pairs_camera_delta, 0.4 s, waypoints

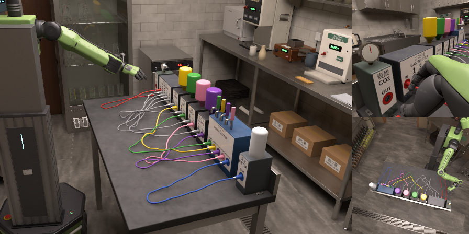R -209 -247 2202, 58 55 60, 66 10 -74, 17, tips 15 24 124, 15 70 125, 7 43 74, -10 40 66. Base. Camera 845, 4 -90 -42

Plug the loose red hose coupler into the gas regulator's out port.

position x=+24 y=+9 z=+31 rotation rx=+12.8 ry=+18.6 rz=+14.6 thumb thumb_x=+0 thumb_y=+0 thumb_z=+0 middle middle_x=+0 middle_y=+0 middle_z=+0 ring ring_x=+0 ring_y=+0 ring_z=+0
